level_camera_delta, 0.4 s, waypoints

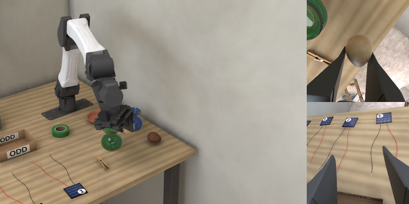R -660 840 1144, 81 37 -45, -51 7 -86, 75. L -73 853 1406, 30 95 -3, 86 -29 -42, 36. Camera 962, 1 47 88, 100 -1 0

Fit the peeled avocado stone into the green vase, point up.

L479485525467473504498
